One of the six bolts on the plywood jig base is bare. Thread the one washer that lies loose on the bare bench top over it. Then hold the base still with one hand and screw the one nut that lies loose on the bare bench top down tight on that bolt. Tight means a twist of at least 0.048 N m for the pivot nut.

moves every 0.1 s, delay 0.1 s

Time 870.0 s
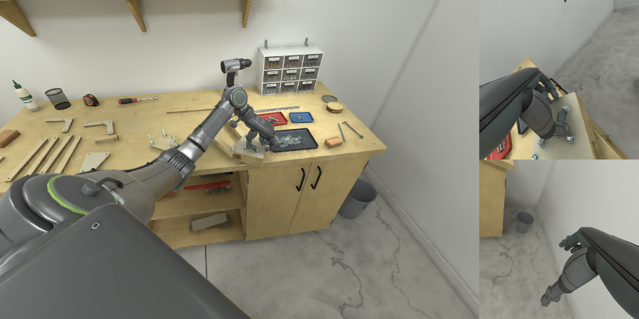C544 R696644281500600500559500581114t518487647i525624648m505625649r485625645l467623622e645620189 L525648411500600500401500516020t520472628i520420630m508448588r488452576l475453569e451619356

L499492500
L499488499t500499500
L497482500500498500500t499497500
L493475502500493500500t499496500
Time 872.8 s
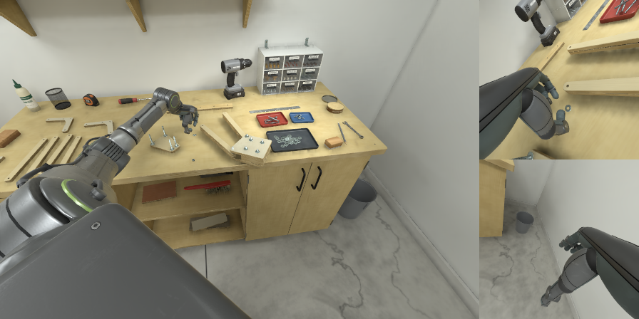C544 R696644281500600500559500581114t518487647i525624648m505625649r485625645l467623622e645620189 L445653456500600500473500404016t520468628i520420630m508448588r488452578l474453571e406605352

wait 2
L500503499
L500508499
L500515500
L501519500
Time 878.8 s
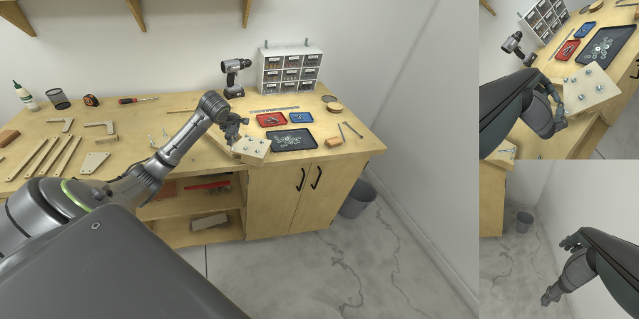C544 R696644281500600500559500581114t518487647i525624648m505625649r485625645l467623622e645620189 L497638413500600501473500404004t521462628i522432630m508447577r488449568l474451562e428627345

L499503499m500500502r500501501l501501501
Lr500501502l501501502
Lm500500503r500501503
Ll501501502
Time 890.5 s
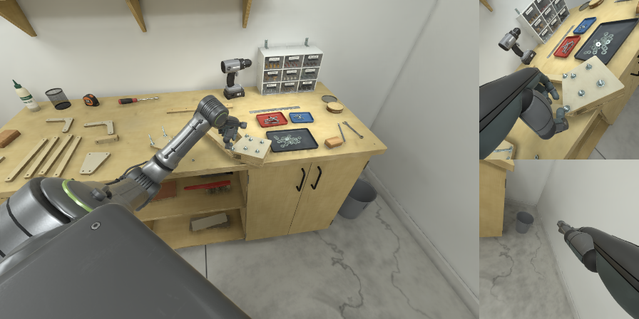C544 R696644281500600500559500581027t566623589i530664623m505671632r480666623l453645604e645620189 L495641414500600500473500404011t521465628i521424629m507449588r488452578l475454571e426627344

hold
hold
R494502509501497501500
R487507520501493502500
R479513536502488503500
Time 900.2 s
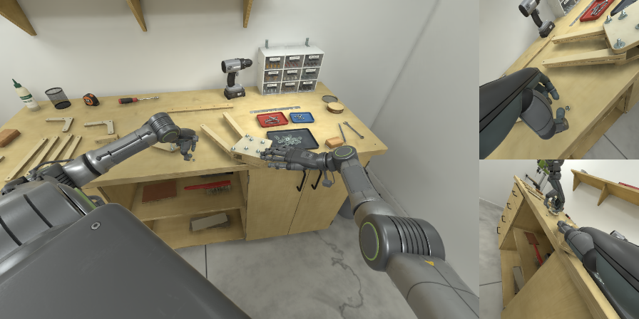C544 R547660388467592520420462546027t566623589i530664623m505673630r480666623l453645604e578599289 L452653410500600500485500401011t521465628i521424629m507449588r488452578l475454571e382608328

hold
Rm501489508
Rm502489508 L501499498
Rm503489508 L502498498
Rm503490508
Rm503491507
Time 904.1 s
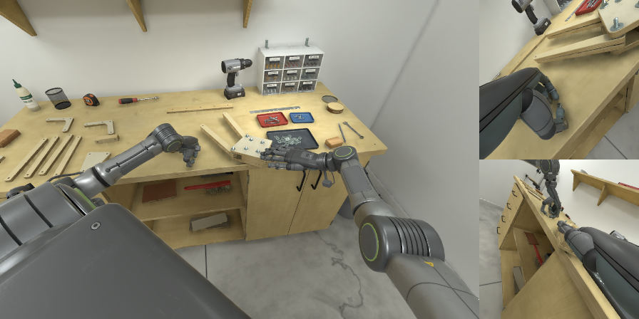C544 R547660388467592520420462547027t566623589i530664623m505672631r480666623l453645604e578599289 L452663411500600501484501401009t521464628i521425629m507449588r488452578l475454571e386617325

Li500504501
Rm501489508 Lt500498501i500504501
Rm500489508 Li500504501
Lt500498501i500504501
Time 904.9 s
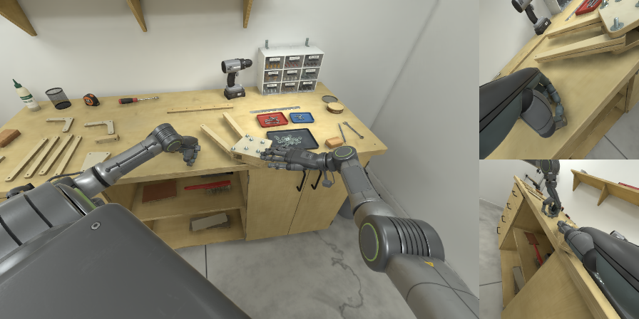C544 R547660388467592520420462546027t566623589i530664623m505672630r480666623l453645604e578599289 L452663411500600501484501401000t521458628i522433629m507449588r488452578l475454571e386616325

Lt500498498i500502498m500500496r500500496l501500497
Rm501490508 Li500502499
Lt500497499i500503500m500500496r500500496l501499497
Lm500500496r500500497l501499497
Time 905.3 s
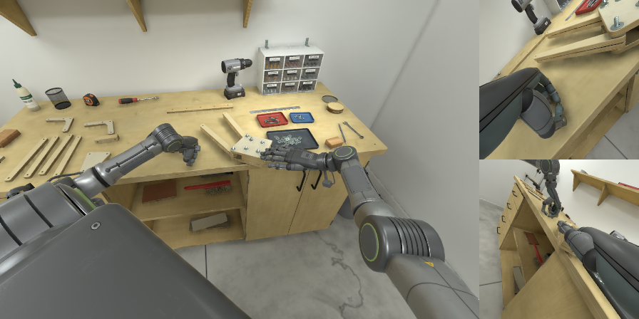C544 R547660388467592520420462546027t566623589i530664623m505673631r480666623l453645604e578600289 L452664411500600501484501401000t521458627i522433628m507448584r488452575l475454568e386617325

Lr500500497
Rm501489508 Lm500500496r500499497l500499497
hold
Lm500499497r500499497l500499498
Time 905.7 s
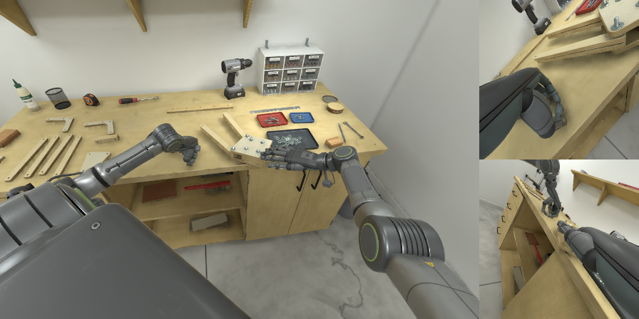C544 R547660388467592520420462546027t566623589i530664623m505673631r480666623l453645604e578600289 L452664411500600501484501401000t521458627i522433628m507448580r489452572l475453565e386617325

hold
hold
L500499498r499498499l500499499
L500496498
L500492498
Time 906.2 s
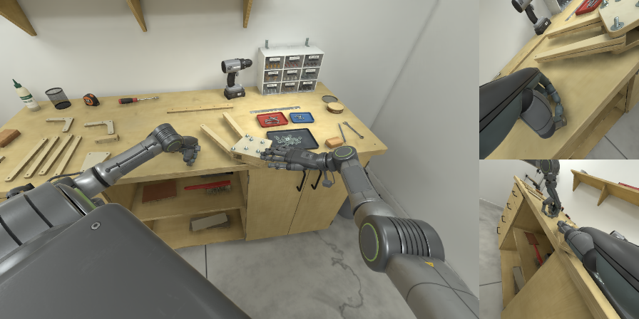C544 R547660388467592520420462546027t566623589i530664623m505672631r480666623l453645604e578600289 L452664411500600501484501401000t521458627i522433629m507447577r488451569l475451562e386616325

L500489498
L500486499t501497499i501503498
L500486499
Rm500489508 L500488499t501498500i501502499l500501501
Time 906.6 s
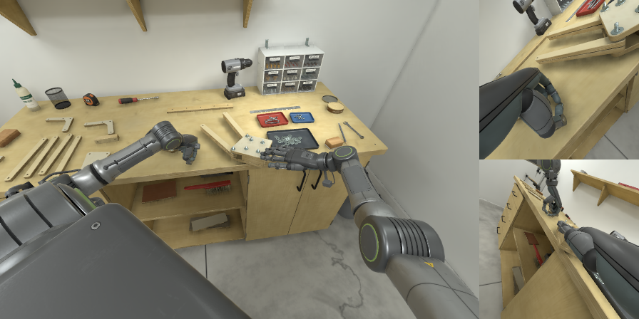C544 R547660388467592520420462546027t566623589i530664623m505672631r480666623l453645604e578600289 L452661411500600500484500401000t521457627i522434629m507447577r488449568l474451562e385614326

L500491499i500502500m500500502r500501502
Rm500490508 L501494499m500500503l501501502
Rm499491508 Lr500501502
Lm500500502l501500502
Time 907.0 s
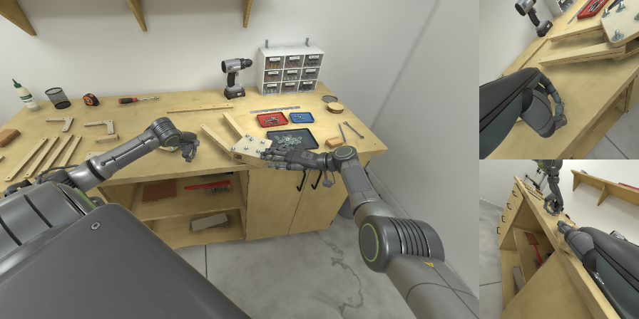C544 R547660388467592520420462546027t566623589i530664623m505672631r480666623l453645604e578600289 L452658411500600500484500401000t521457628i522434630m507448579r488450570l474452563e384612327

Rm500490508
hold
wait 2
L500501499
L500503499
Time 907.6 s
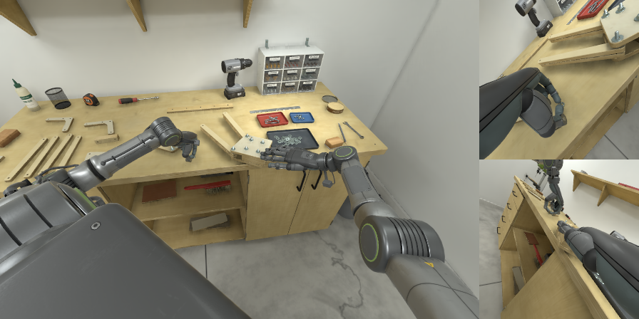C544 R547660388467592520420461546027t566623589i530664623m505672631r480666623l453645604e578600289 L452657411500600500484500401000t521457628i522434630m507448580r488451571l474452565e384612327

Rm501491507 L500507499
L500509498
L500509498t500498500i500503499r500500501
L500507499
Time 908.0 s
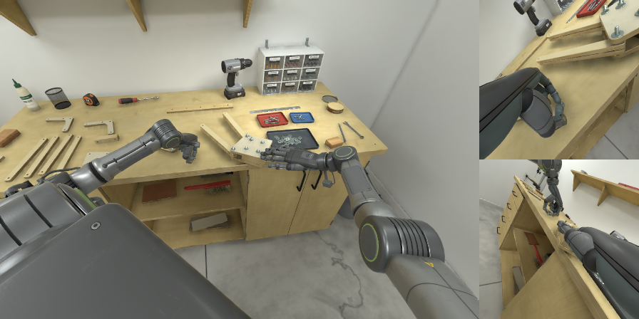C544 R547660388467592520420462546027t566623589i530664623m505673631r480666623l453645604e578600289 L452660411500600500484500401000t521457628i522434630m507448580r488451571l474452565e384613326

L500504499
L500503499
Rm500490508
hold
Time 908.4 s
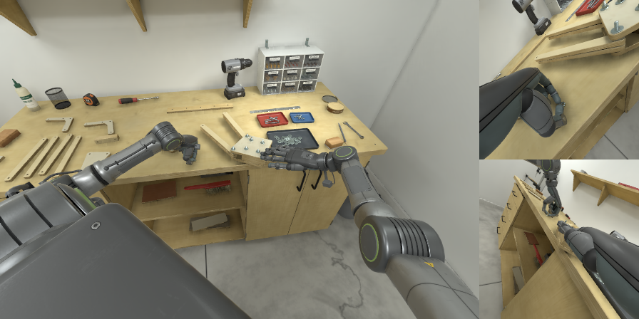C544 R547660388467592520420462546027t566623589i530664623m505673631r480666623l453645604e578600289 L452662411500600500484500401000t521457628i522435630m507448580r488451572l475452565e385615325

hold
Rm499490508
hold
Li500502499
Lt500501500i500501500
Rm500490508 Li500499500
hold
Rm501490508 Lt500503500i499495500m500500502r500501502l500501502
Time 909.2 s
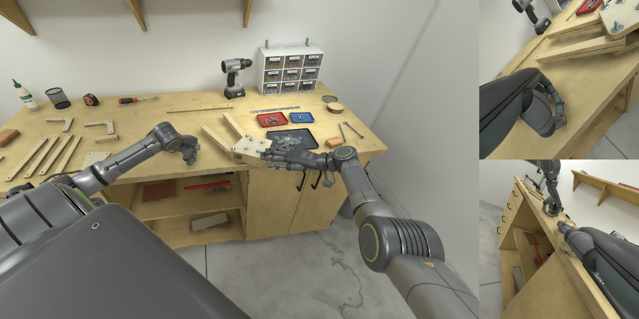C544 R547660388467592520420462546027t566623589i530664623m505673631r480666623l453645604e578600289 L452662411500600500484500401000t521458628i522435630m507448580r488451572l475452565e385615325

Lt500506500i499492500m500500503r500500502
Rm501490508 Lt500508500i499491500m500499504r500500502
Rm501490508 Lt499504500m500500503r500500502l500500502
Lt500501500m500500503r500500502
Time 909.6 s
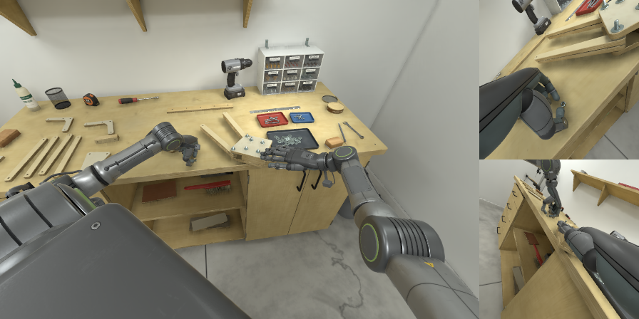C544 R547660388467592520420462546027t566623589i530664623m505673631r480666623l453645604e578600289 L452662411500600500484500401010t521464628i521426630m507447584r488451574l474453567e385615325

Lr500500502l500500502
Lm500500502r500500502l501500502
Lm500500502
Rm500490508 Lr500501502
Ll500501501
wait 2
Rm499490508 L503499498500502500500
L505499498500503500500
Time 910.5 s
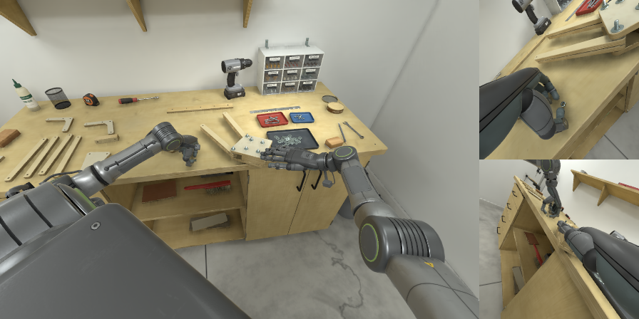C544 R547660388467592520420462546027t566623589i530664623m505673631r480666623l453645604e578600289 L452662411500600500484500401010t521464628i521424630m508448588r488452578l474454571e385615325

L506499498500504500500
L505499498500503500500
Rm500490508 L503501498500502500500
L502502498
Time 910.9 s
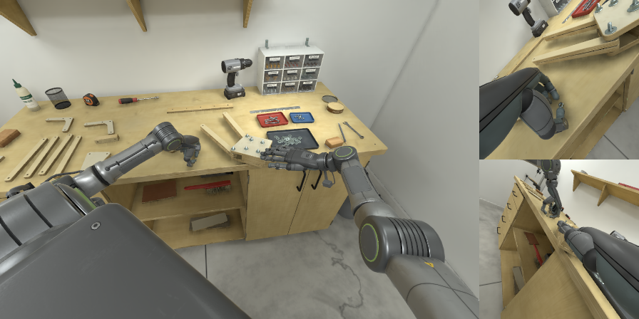C544 R547660388467592520420462546027t566623589i530664623m505673631r480666623l453645604e578600289 L454662411500600500480500402010t521464628i521424630m508448588r488452578l474454571e386616325

Rm501490508 L501504499
L500503499
L500503499
Rm501490508
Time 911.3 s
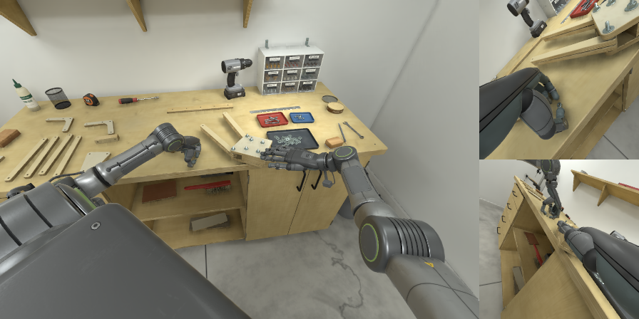C544 R547660388467592520420462546027t566623589i530664623m505673631r480666623l453645604e578600289 L454663411500600500479500402010t521464628i521424629m508448588r488452578l474454571e386617325

Rm502490508
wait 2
Lt500497500i500503501
Lt500496500i500504501
L500502498i500504501
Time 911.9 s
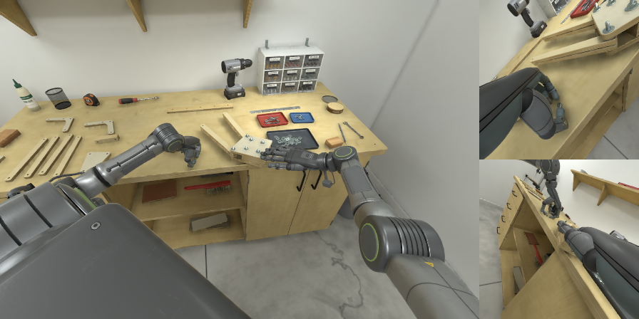C544 R547660388467592520420462547027t566623589i530664623m505673631r480666623l453645604e578600289 L454663411500600501479501402008t521463628i521426629m508448588r488452578l474454571e386617325

Rm501490507 Lt500497500i501504501
Rm500490507 Li501504501
Rm499490508 Lt500498500i500504501
Rm499489508 Lt500497500i500504501
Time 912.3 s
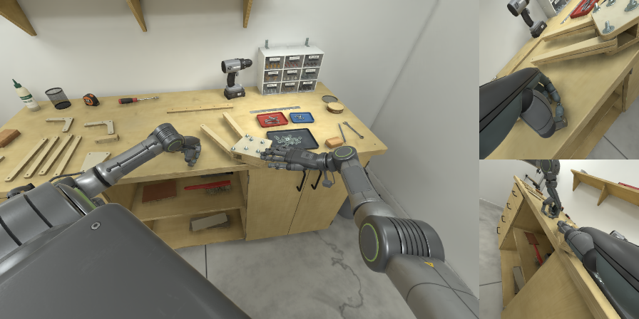C544 R547660388467592520420462547027t566623589i530664623m505673630r480666623l453645604e578600289 L454663411500600501479501402002t521459628i522431629m508448588r488452578l474454571e386617325

Lt500497500i500504501
Rm500489509 Lt500501500i500499500
Rm500490508 Lt500499499i500501499m500500499r500500499l501500499
Rm501490508 Lt500497498i500502498m500500496r500500496l501499497
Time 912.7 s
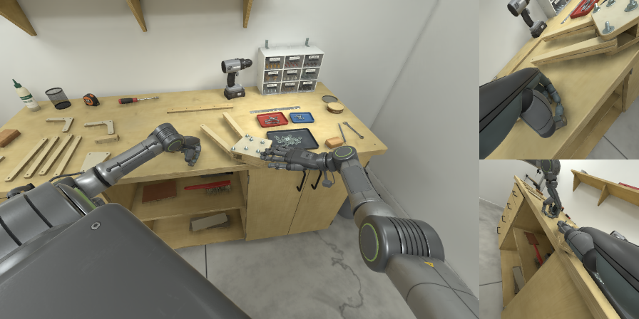C544 R547660388467592520420462546027t566623589i530664623m504673631r480666623l453645604e578600289 L454663411500600501479501402000t521458628i522433629m508448588r488452578l474454571e386617325

Rm501489509 Li500503499
Lm500500496r500500496l501499497
Rm502489509 Lm500500496r500500497l501499497
Rm502490508 Lm500500496r500500497
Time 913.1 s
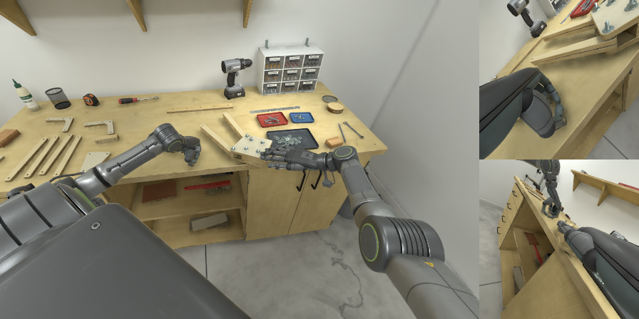C544 R547660388467592520420462546027t566623589i530664623m505673631r480666623l453645604e578600289 L454664411500600501479501402000t521458627i522433628m508448583r488452574l475453567e386617325

Lm500500496r500499497l500500497
Rm501490507
Lm500499497r500499497l500500497
Rm500490507
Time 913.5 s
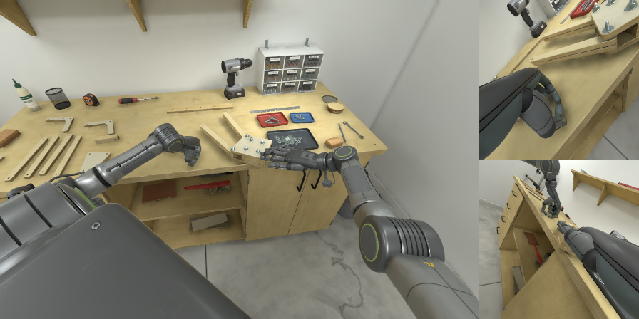C544 R547660388467592520420462546027t566623589i530664623m505672631r480666623l453645604e578600289 L454664411500600501479501402000t521458627i522433628m508447578r488451571l475452564e386617325

Rm500489508
Rm499490508 Lr499498499l500499499
hold
Rm499491508
Rm500491508
Rm500490508
Rm501490508 L500499498
L500496498
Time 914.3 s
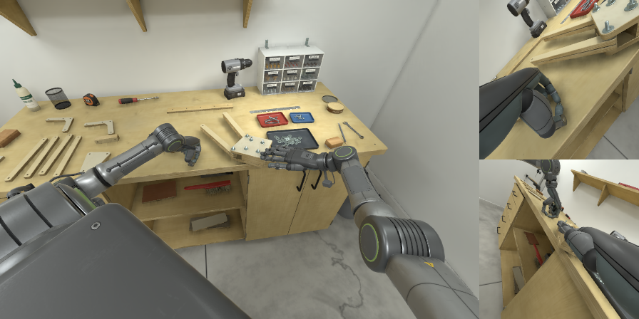C544 R547660388467592520420462546027t566623589i530664623m505673631r480666623l453645604e578600289 L454664411500600501479501402000t521458627i522433628m508447577r488449568l474451562e386617325

L500493498
Rm501490508 L500489499
L500487499
L500486499
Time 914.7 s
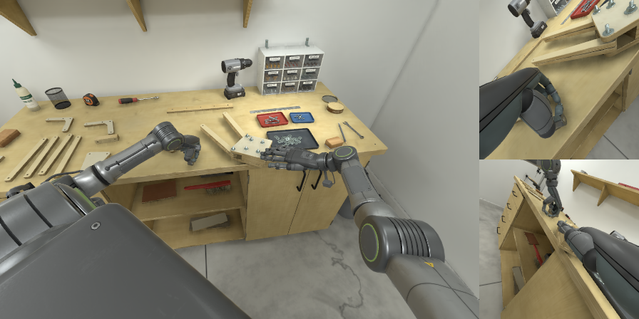C544 R547660388467592520420461546027t566623589i530664623m505673631r480666623l453645604e578600289 L454661410500600500479500402000t521458627i522433629m508447577r488449568l474451562e386616325

L500487499
L500489499
Rm500491507 L500492499i501503499
hold
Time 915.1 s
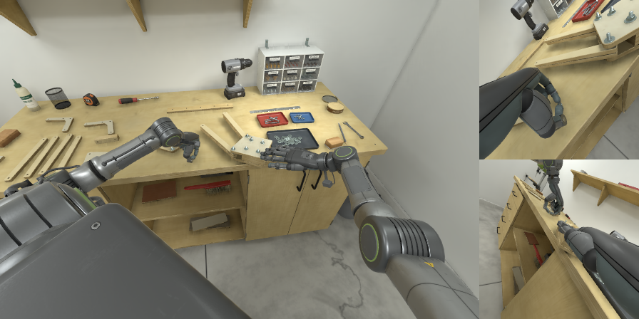C544 R547660388467592520420462546027t566623589i530664623m505673631r480666623l453645604e578600289 L454657410500600500479500402000t521458627i522433629m508447577r488449568l474451562e384612327

hold
Lt501497499i500503499
Rm499490507
hold
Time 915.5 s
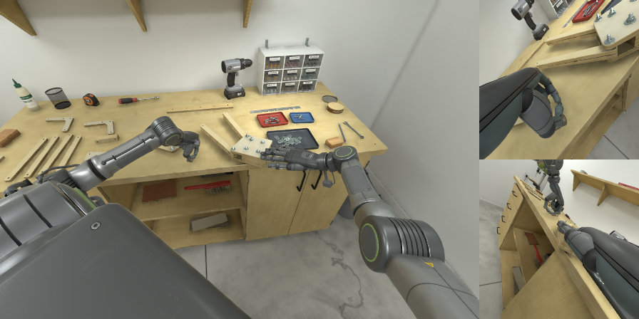C544 R547660388467592520420462546027t566623589i530664623m505673631r480666623l453645604e578600289 L454657410500600500479500402000t521458627i522434629m508447577r488449568l474451562e384612327

Rm499489508 L502494499
L506483499500498500500
Rm500490508 L513468500500496500500
Rm501491508 L519452500500494500500
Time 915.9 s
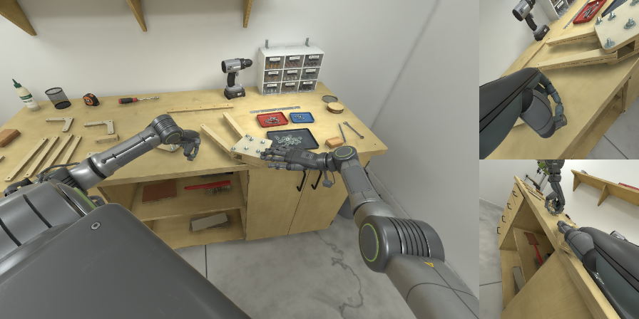C544 R547660388467592520420462546027t566623589i530664623m504672631r480666623l453645604e578600289 L455654410500600500481500402000t521458627i522434629m508447577r488449568l474451562e384611328

Rm501491507 L529447501500491500500
Rm502490508 L540452501500489500500
Rm501489509 L551466502500487500500
L558481503500487500500
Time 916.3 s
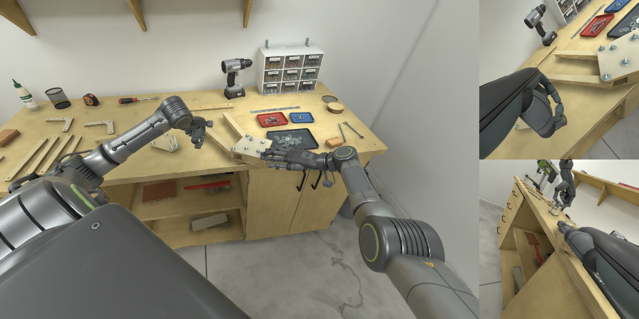C544 R547660388467592520420462546027t566623589i530664623m505673631r480666623l453645604e578600289 L466638411500600501491501400000t521458627i522434629m508447577r488449568l474451562e392609338

L562492503500487501500
Rm501490508 L566498503499486501500
Rm500490507 L561503502499485501500
Rm499491507 L544509500500482500500
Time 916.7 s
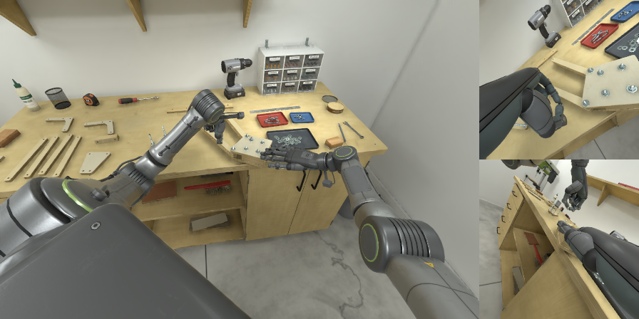C544 R547660388467592520420461546027t566623589i530664623m506673631r480666623l453645604e578600288 L489635413500600500510500401000t521458627i522434629m508447577r488449568l474451562e431626346

L525514498500482501500
Rm498489509 L510514497501484501500
Rm497489509 L503510498501489501500
L501505498
